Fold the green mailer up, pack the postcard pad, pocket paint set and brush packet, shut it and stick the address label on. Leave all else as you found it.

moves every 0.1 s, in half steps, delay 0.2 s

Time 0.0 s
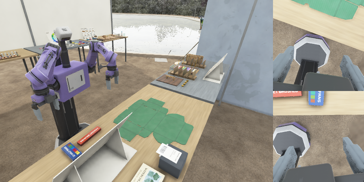C529 R385633408500600500460500408094e365568489 L459632495500600500460500408094e414576566

hold
R500496500 L500496500
R500490500e500490500 L500488500e500490500
R500478500e500476500 L500478500e500476500
R500464500e500462500 L500464500e500462500
R499450501e500452500 L499452501e500452500
R499438501e497446500 L499438501e500446500
R500432500e496442502 L500432500e500444500
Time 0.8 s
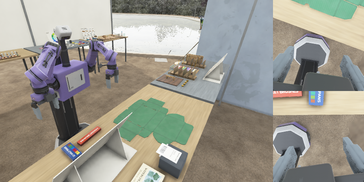C529 R385629408500600500460500408094e365563489 L459628495500600500460500408094e414572566

R500434500e497442500 L500434500e500442500
R500440500e500442500 L500440500e500442500
R500440500e500442500 L500440500e500442500
R500442500e500442500 L500442500e500442500
R500442500e500442500 L500442500e500442500
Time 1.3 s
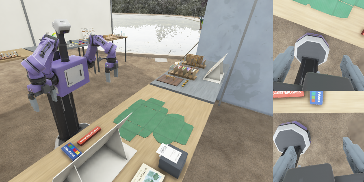C529 R385616408500600500460500408094e365552489 L459616495500600500460500408094e414560566

R500440500e500442500 L500442500e500442500
R500444500e500442500 L500444500e500442500
R500442500e500442500 L500444500e500442500
R500444500e500442500 L500442500e500442500
R500442500e500442500 L500442500e500442500
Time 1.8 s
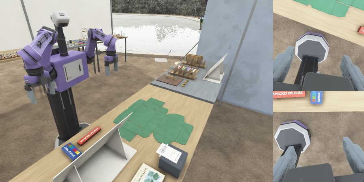C529 R385605408500600500460500408094e365540489 L459604495500600500460500408094e414549566

R500442500e500442500 L500442500e500442500
R500442500e500442500 L499442501e500442500
R500442500e500442500 L499442501e500442500
R500444500e500442500 L500442500e500442500
R499442501e500442500 L500442500e500442500
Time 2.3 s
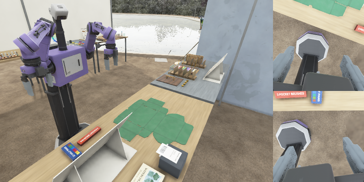C529 R385593408500600500460500408094e365529489 L459593495500600500460500408094e414537566

R499444501e501442501 L500444500e500442500
R501448501e501444501 L501450501e500442500
R501458501e504448501 L501458501e500446500
R500472500e503462500 L500472500e500460500
R500484500 L500484500
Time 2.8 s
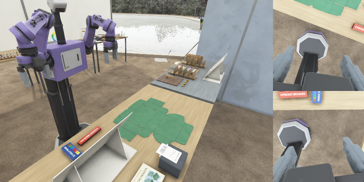C529 R385582408500600500460500408094e365518489 L459582495500600500460500408094e414526566

hold
hold
hold
hold
B501500501
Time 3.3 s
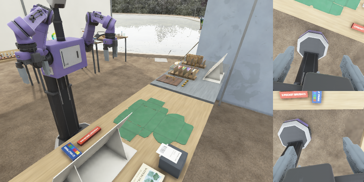C529 R386580408500600500460500408094e365515489 L459580495500600500460500408094e414523566

B504500506
B508500514
B513500524
R507500501 L506502503 B518501532
B523501540
B528501546
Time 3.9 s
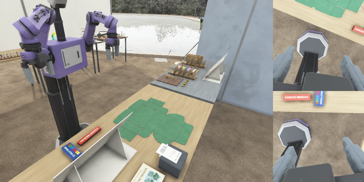C529 R396580408500600500464500407094e374515488 L464579499500600500465500406094e417523569

B532501553
R504500501 B535502560
L503500503 B538502566
B542503570
B544503575
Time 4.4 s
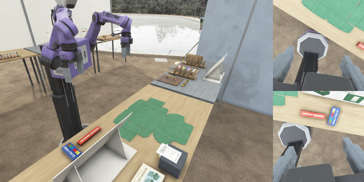C529 R439580416500600500483500401094e403515490 L488579519500600500484500401094e428523578

B546503578
B547504580
B549504583
R499498504 B549504582
B549504581
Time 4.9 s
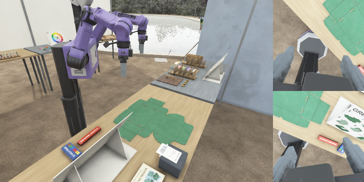C529 R497580443500600500513500401094e442515504 L514579556500600500513500401094e440523596

B548504581
B547504579
B545504576
B543504573
B541503568
